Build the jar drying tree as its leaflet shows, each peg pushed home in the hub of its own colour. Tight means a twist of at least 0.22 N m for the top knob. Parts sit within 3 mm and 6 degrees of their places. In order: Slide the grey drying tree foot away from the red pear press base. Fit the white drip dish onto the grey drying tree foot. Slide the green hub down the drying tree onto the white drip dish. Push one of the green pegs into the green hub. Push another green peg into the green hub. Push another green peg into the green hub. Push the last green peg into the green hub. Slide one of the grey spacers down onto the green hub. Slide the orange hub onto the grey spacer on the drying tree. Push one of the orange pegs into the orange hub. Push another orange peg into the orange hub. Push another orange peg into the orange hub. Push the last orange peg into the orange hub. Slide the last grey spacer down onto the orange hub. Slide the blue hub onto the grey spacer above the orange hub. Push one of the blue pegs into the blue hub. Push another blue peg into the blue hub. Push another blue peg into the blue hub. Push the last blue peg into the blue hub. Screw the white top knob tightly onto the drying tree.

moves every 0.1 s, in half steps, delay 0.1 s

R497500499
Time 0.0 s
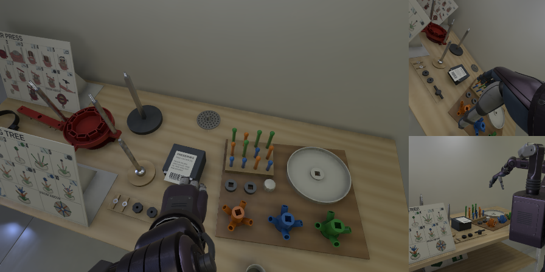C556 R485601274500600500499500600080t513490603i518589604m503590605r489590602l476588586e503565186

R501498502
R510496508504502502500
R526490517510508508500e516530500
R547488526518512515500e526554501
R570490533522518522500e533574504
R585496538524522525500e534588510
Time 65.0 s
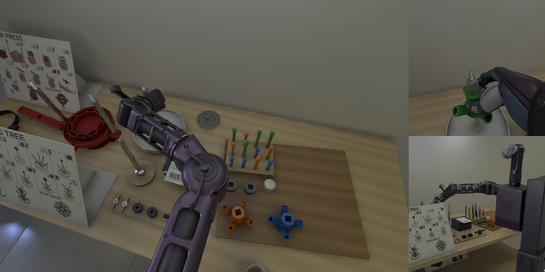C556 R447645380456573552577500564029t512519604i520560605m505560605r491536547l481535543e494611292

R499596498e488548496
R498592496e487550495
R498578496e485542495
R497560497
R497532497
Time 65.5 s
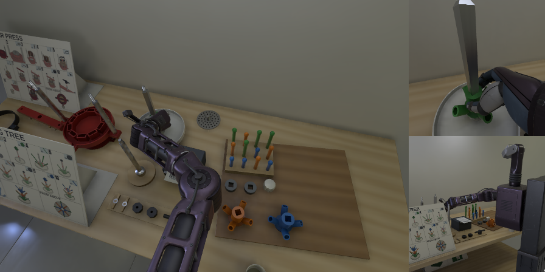C556 R446667380456573552577500564029t512519604i520560605m505560605r491536547l481535543e490622291

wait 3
Rt501515497i500493499m499492498
Rt500499500i500499500m500499500
Rt500498500i500502500m500502500
R497500499t500496500i499504500m500504500
Rt500494500i499506500m500506500r500500501l500500501
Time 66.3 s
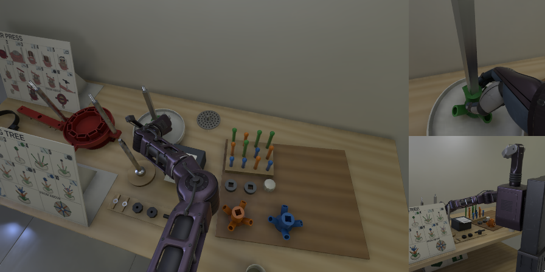C556 R446670380456573552577500564033t513516604i520562605m505562605r491536547l481535543e490623291

Ri500506500m500506500r501497503l501498503
Rt500497500i500502500m500502500r500499504l501498505
Rt501500500m500499500r500499503l500499503
R505488491t500495500i500505500m500504500r500500505l500500501
R515470479l500500501
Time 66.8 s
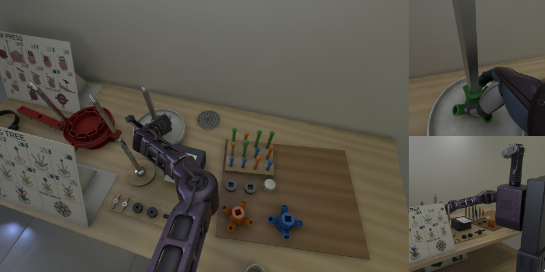C556 R446670380456573552577500564042t513512604i520566606m505567605r491534551l482534547e490623291

R535450464t500506500i500495500m500495500r500500504l501499503
R554438453497500499500t500511500i500489500m500488500r500500502
R575440451494498496500t500511500i500489500m500489500e588454466
R590452456492496490500t500508499i500497499m500496499e585450460
R600464460489496489500t500503500i500498500m500498500l500500501
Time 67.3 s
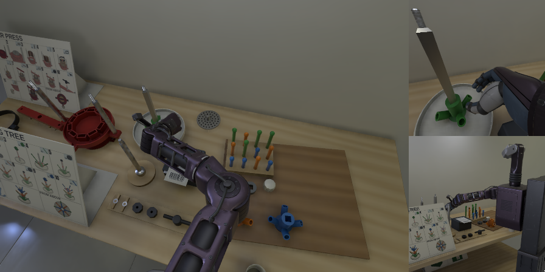C556 R460658370457575550576500565029t513518605i520560606m505560606r492534555l482533549e505617286

R604468463487496490500t501508498i500494499m500495498r500500499l500501500
R606468464487496490500t500499500i500501500m500499500r500499500l500500501
R604470463489494489500t500499500i501500500r500499500e560466447
R604470463489494489500i500502500r500500501
R602470464489496489500
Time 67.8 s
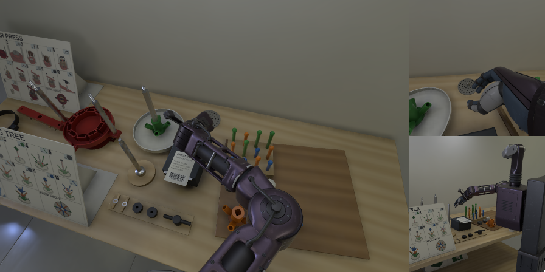C556 R487650361463583541574500568025t513521604i520559605m505558605r492533555l482533550e524608273

R605476465489496489500
R605488465489496489500
R605502465487496490500e533490449
R603512466486496488500e527494456
R589516469489498489500e521498463
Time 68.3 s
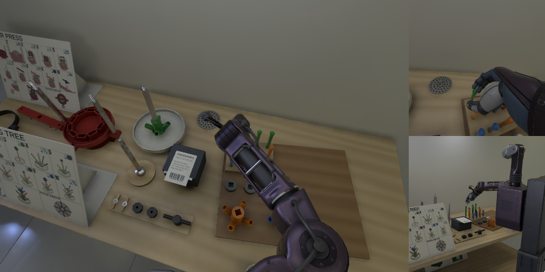C556 R514648352469590531571500570025t513520604i520559605m505558605r492534556l482533551e535603259

R566514477492498492500e514502472
R540506486e509500481
R517502493e504500494
Re501500497
hold
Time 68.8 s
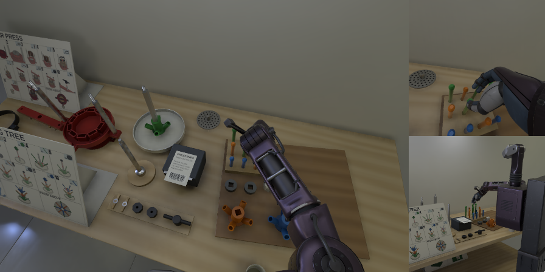C556 R527650347473593526570500571025t513520604i520559605m505558605r492534556l482533551e538603253

hold
hold
R497516499
R497532497
R497546497
R497548499
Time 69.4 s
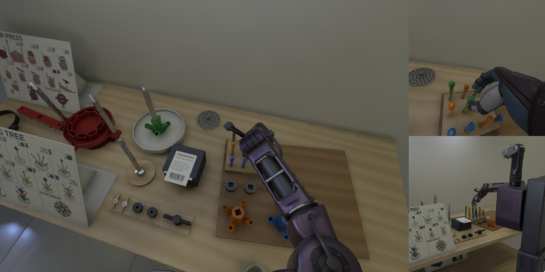C556 R527655347473593526570500571025t513520604i520559605m505558605r492534556l482533551e538604253

R497542499
R497530499
R497516499
hold
hold
